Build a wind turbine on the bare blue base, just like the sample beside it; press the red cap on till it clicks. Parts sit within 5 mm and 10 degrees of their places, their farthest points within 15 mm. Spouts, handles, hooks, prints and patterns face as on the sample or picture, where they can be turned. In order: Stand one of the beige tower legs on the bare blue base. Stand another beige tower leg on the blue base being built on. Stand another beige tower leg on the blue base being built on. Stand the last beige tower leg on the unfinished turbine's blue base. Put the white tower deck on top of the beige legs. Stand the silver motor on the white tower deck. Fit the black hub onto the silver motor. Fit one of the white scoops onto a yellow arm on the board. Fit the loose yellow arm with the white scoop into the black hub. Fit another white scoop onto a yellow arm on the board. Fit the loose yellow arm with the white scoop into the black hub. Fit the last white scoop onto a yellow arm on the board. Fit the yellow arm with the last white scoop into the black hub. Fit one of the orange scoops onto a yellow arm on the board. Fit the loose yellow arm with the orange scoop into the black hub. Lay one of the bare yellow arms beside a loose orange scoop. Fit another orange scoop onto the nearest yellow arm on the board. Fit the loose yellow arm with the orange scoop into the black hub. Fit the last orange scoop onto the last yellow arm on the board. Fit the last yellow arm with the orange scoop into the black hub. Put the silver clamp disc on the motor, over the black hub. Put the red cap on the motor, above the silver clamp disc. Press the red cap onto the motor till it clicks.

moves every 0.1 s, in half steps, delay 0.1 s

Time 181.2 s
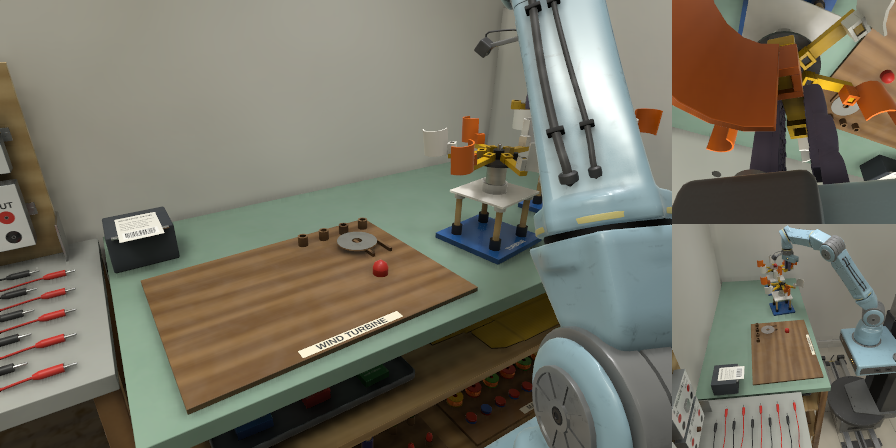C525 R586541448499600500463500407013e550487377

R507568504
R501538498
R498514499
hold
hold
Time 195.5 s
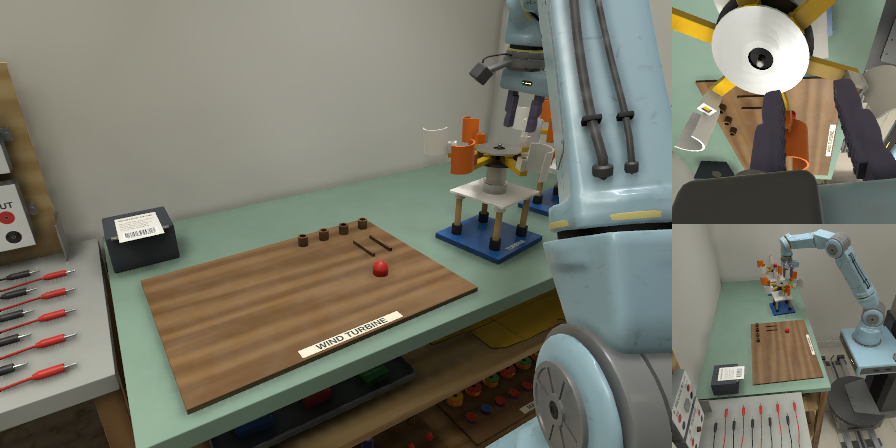C525 R573544446496600506561507421032e549478366

R393492460497494498500
R385492455497494498500
R385494455497496498500
R385500455497496498500
R385512458497494498503
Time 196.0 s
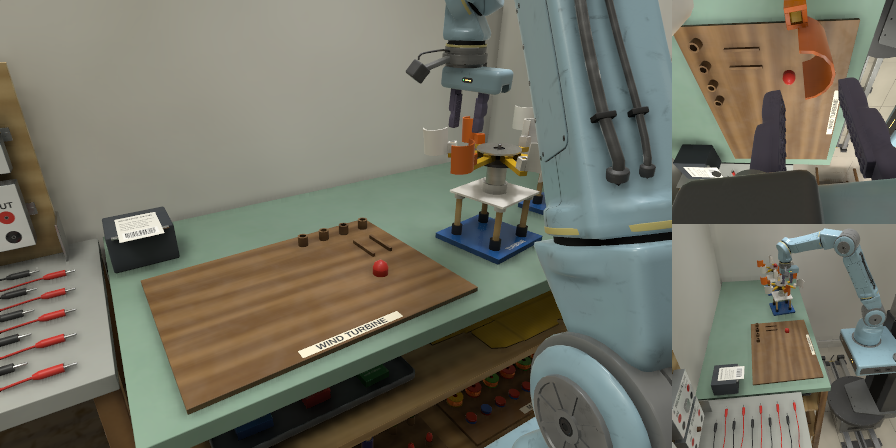C525 R546542436498600503564504423035e540473355

R393534460
R401556463498496499500
R418580469498496499500
R438602478498496499500
R463616487
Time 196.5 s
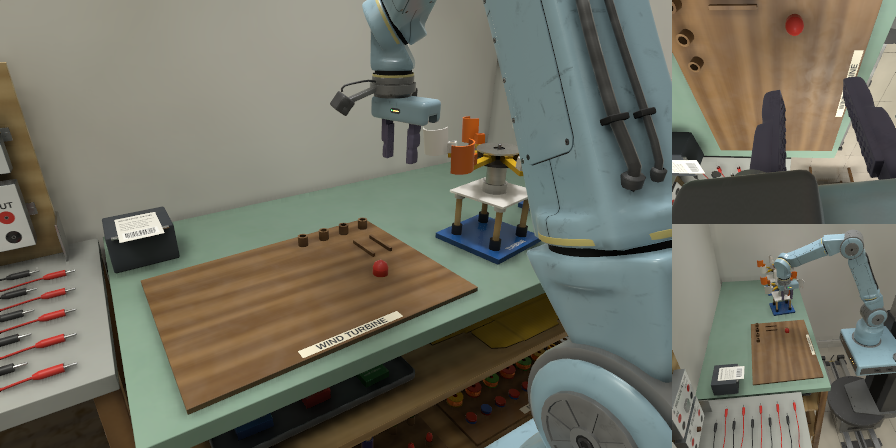C525 R519553425500600501567501426038e530472350

R481620493
R494614499
R498606499
R500582500
R500550500
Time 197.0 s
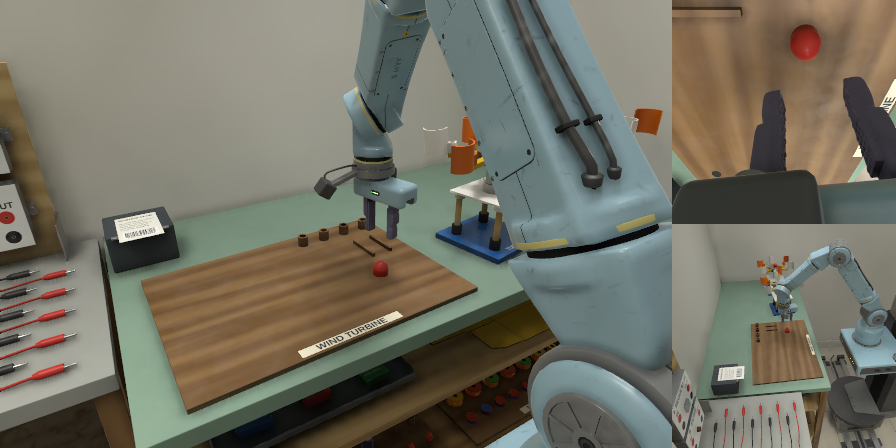C525 R513587423500600500568500427038e522482364

R501524498
hold
hold
hold
R502506501
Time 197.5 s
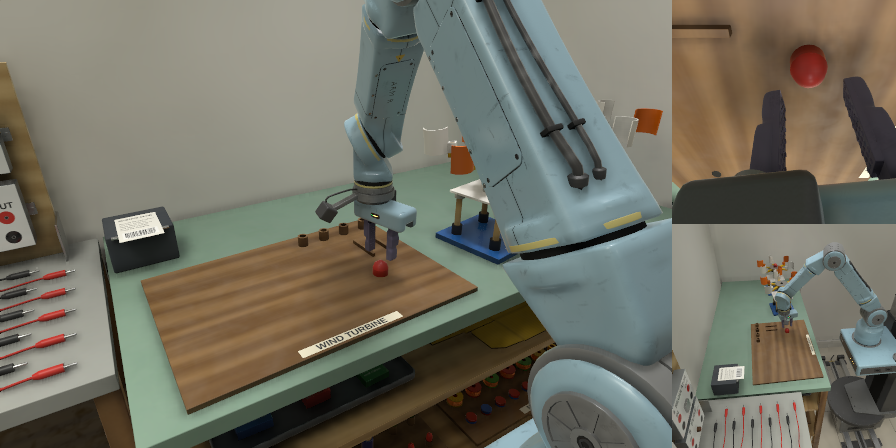C525 R513592423500600500568500427038e521483365

R503516499498500499500
R502530497
R502538497
R504532498
R504522498
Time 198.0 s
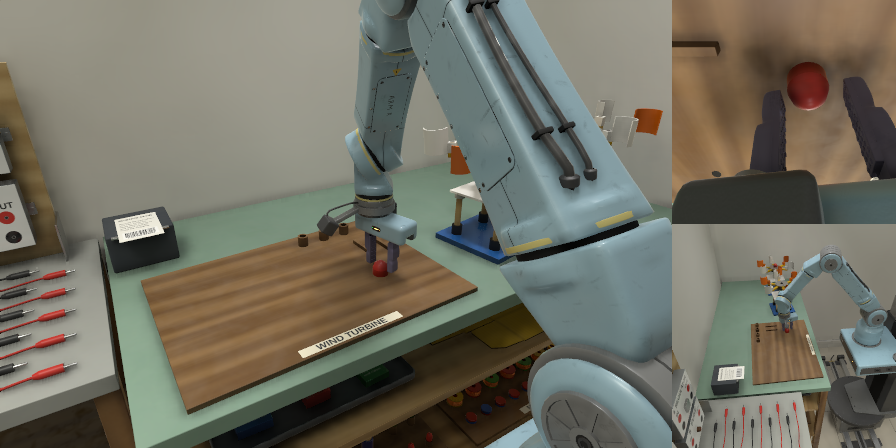C525 R514599423500600500568500427038e520486368

hold
R498504499500500500481
hold
hold
hold
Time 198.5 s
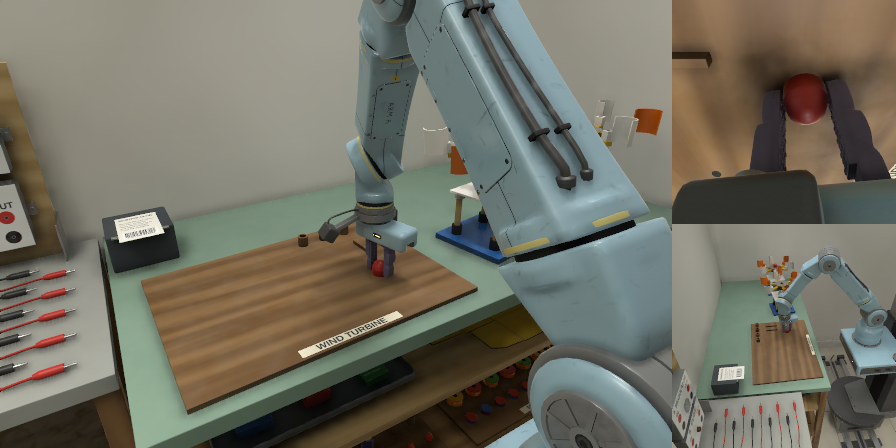C525 R514601422500600500568500427027e520487370

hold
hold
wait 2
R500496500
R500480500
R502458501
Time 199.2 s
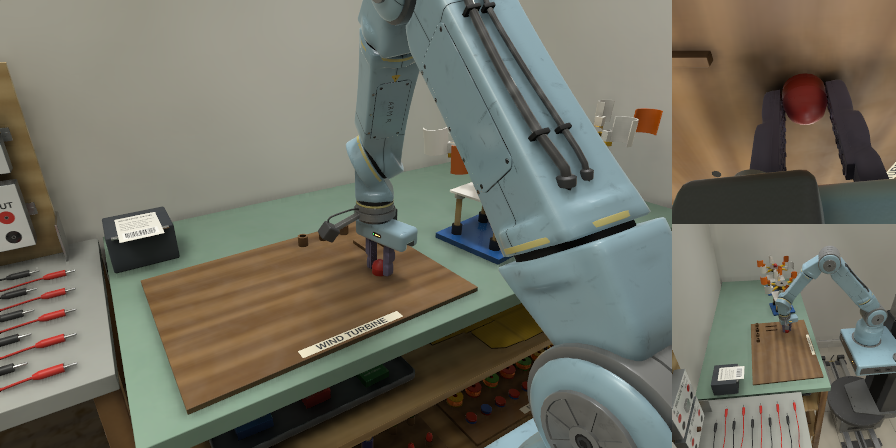C525 R514599422500600500568500427027e520486369

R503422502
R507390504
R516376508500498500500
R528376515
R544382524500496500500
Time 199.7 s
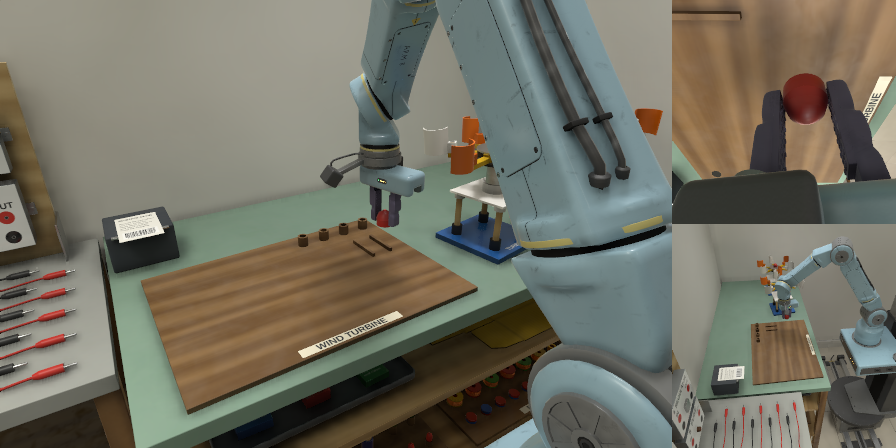C525 R517574424500600500569500427028e525478358

R557388533500496500500
R571398541500494500500
R582410546500492500500
R591424551500492500500
R599430556500492500500
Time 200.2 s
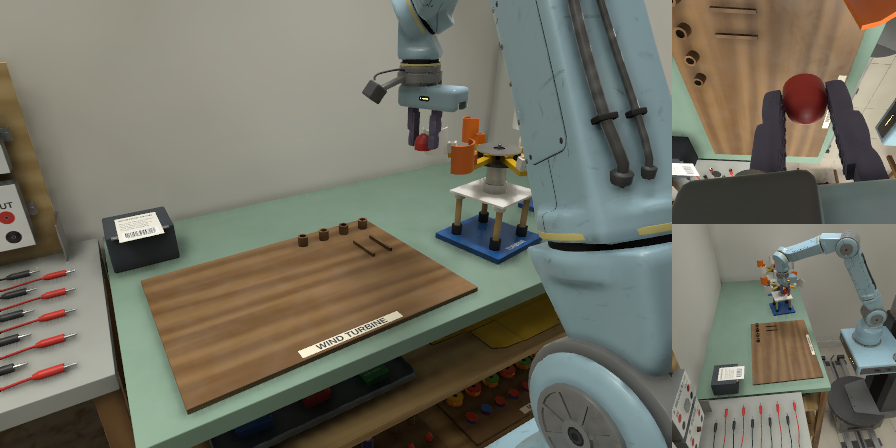C525 R535545434500600500573500431027e535473354

R605440558500492500500
R607448559500492500500
R607470559500492500500
R601500557500492500500
R580546545500492500500
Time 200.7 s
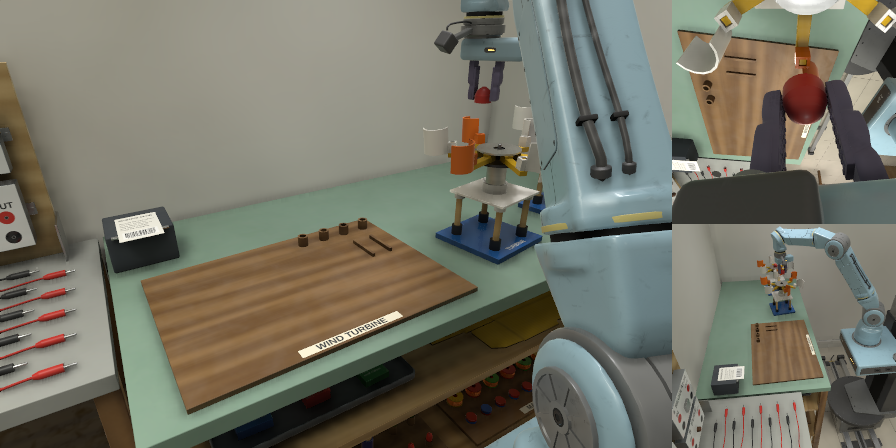C525 R565533451500600500578500437027e548482371

R552580530
R524576515
R509556505
R503528499
R500510500
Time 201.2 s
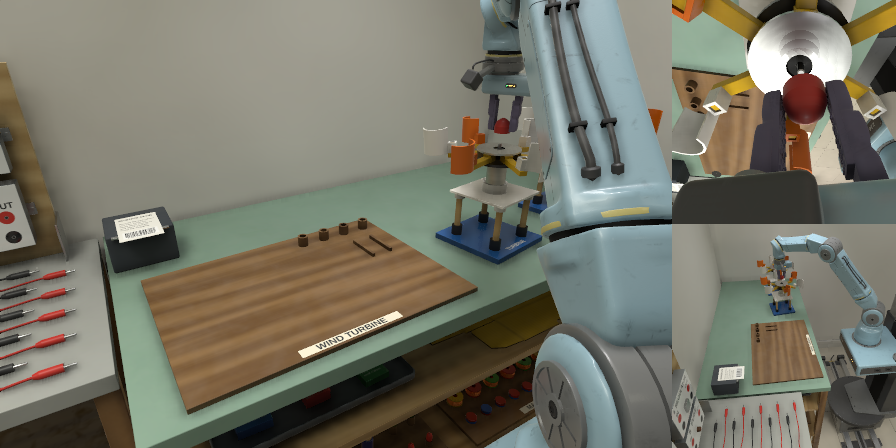C525 R572548455500600500579500439027e551487377

hold
hold
R500502500
R500506500
R498508499
R497510501
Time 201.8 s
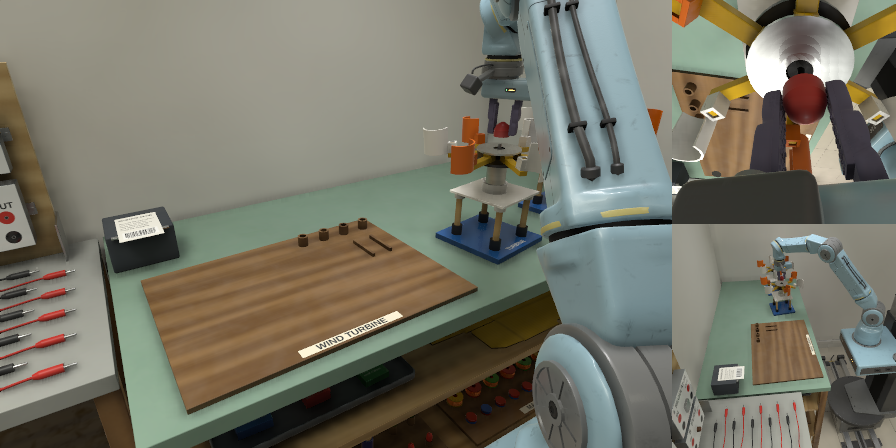C525 R572550455500600500579500439027e551487377

R500508500
R500508500
R500508500
R500508500
R500508500
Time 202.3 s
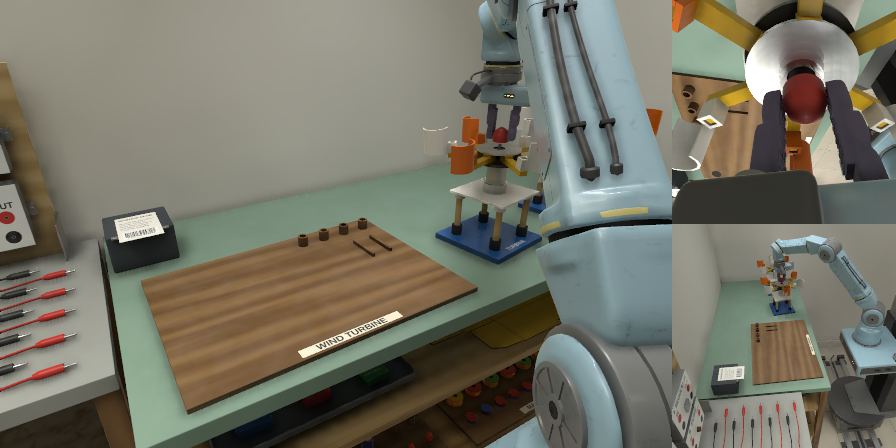C525 R572552455500600500579500439027e551487377

R500506500
R500506500
R500506500
R500506500
R500508500
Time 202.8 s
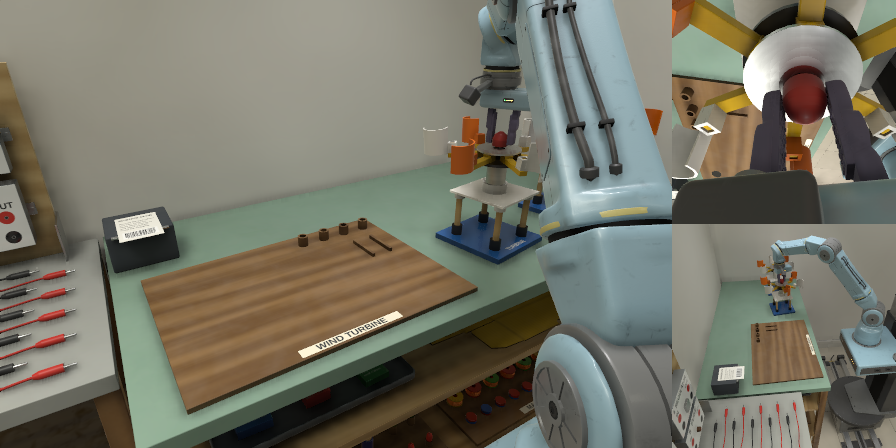C525 R572554455500600500579500439027e551488378

R500510500
R500512500
R500512500
R500514500
R500520500
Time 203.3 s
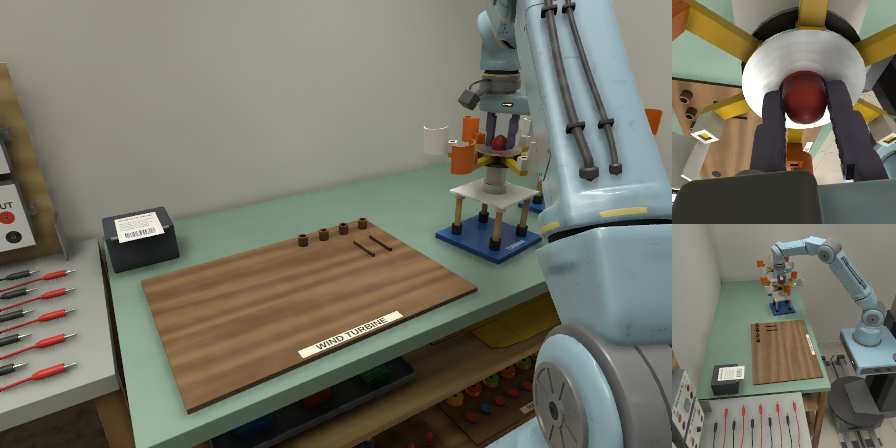C525 R572555455500600500579500439027e551488378

R500524500
R500526500
R501502503500500500500
R501500503499500502500
R500502500
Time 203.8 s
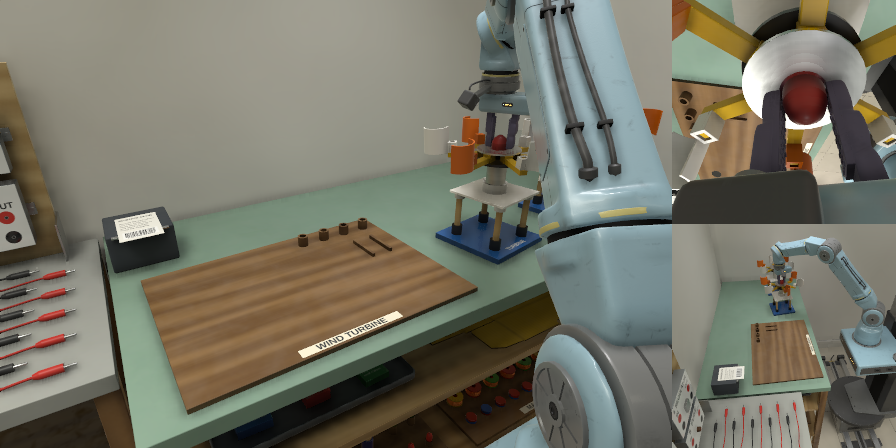C525 R572555455501600500579500439027e551488378

hold
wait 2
R502504501
R502506504
R502508504
hold
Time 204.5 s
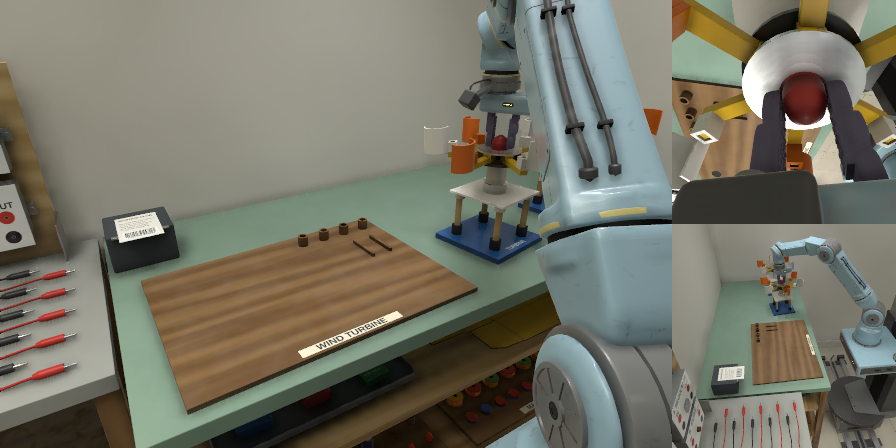C525 R572555455500600500579500439027e551488378

hold
R502504501
R500502500499500502511
hold
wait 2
R500496500
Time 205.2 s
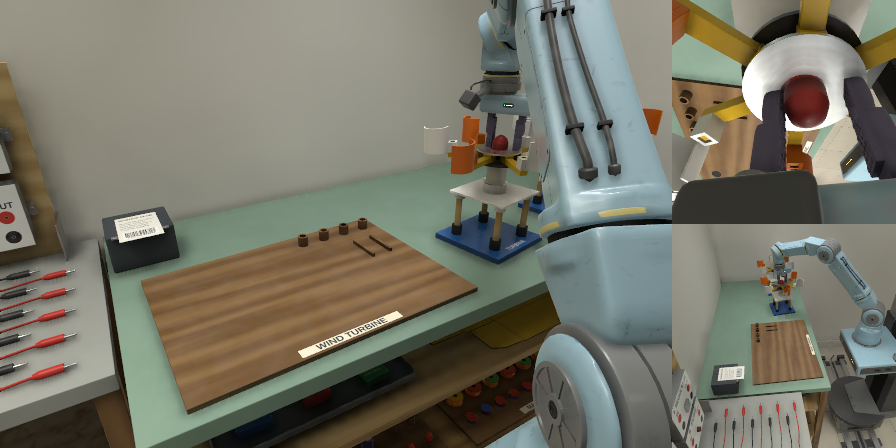C525 R572555455500600499579500439038e551488378

R497486501
R496476502
R499472502502498501500
R502474501502500501474
R508482495
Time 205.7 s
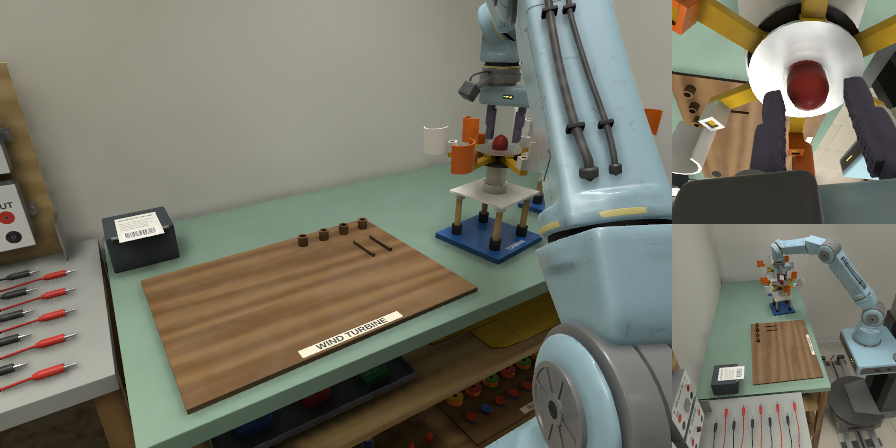C525 R572550455499600500580501439038e552487377

R511496490
R511502490
R505504496
hold
hold
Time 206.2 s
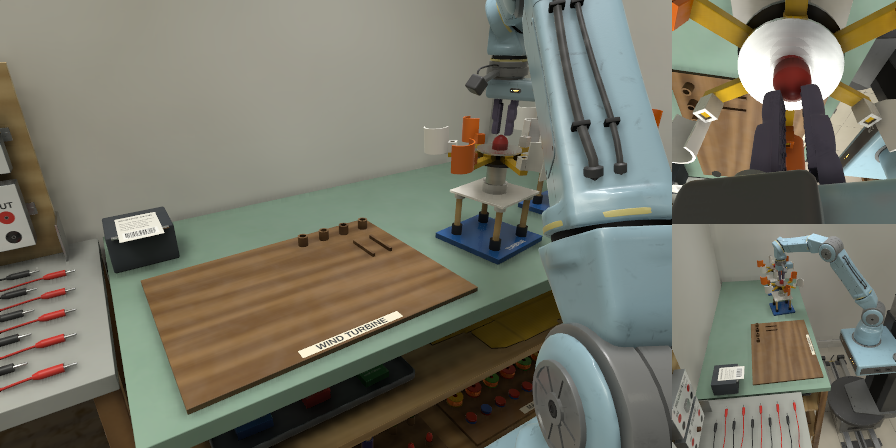C525 R574549454499600500579501439012e552486376

hold
R499502502
R499506502
R500508500
R498512499
R499514502
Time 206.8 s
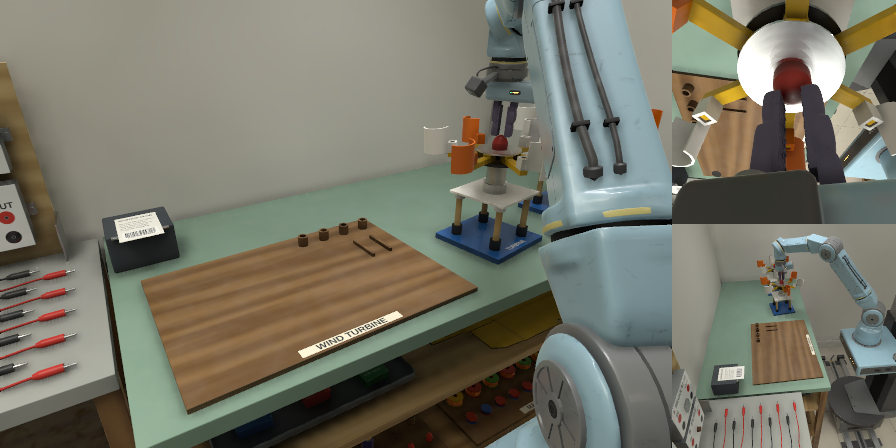C525 R574550454499600501579501439012e552486376

R499518502
R500522500
R500526500
R499530502
R499534502
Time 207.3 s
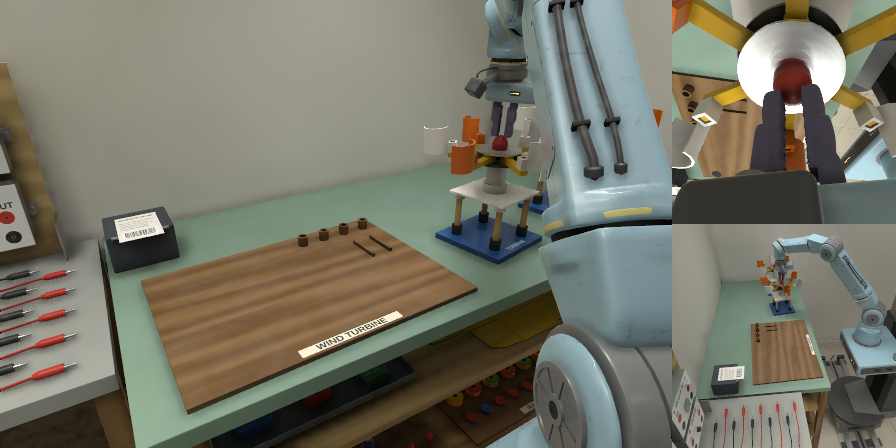C525 R574550454499600501579501439012e552486376

R499538502
R499540502
R501502503500500500500
R501502503497500501500
hold
hold
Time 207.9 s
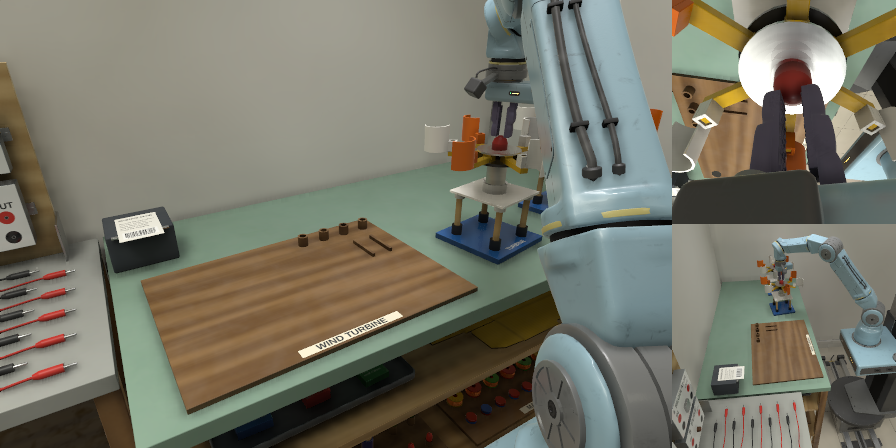C525 R574550454500600501579501439012e552487376

hold
hold
R498484499500498500509
R498460499500498500529
R498424492
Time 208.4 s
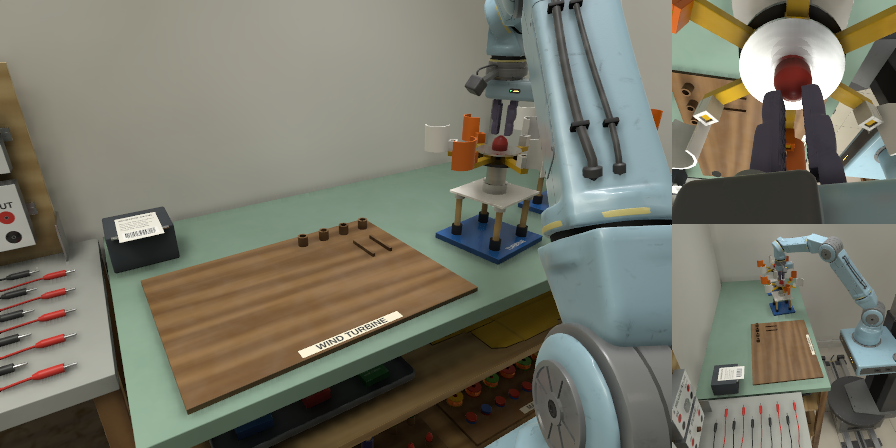C525 R574548454499600500580501439015e552486376

R497404477500500500525
R493410446
R487434422
R487458426
R493480451
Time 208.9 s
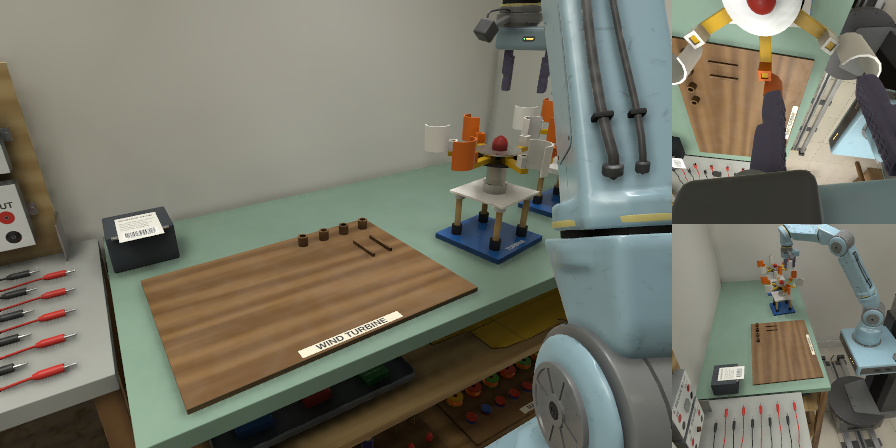C525 R572527441499600501580501439045e551477364

R497494477
hold
hold
hold
hold
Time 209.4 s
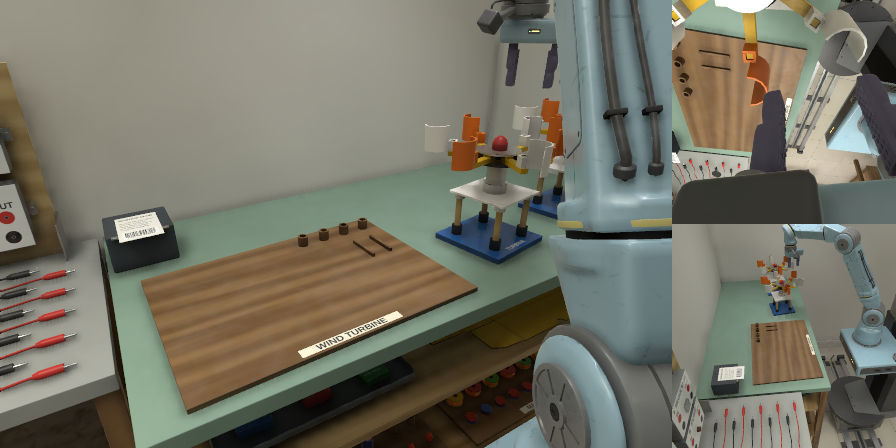C525 R571525437499600500580501439045e551473358

hold
hold
hold
hold
hold
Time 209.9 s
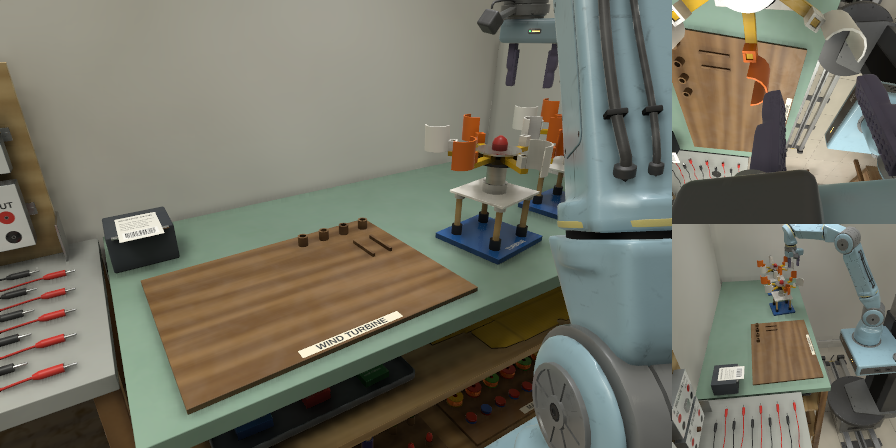C525 R571525437499600500580501439045e551473358

hold
hold
hold
hold
hold
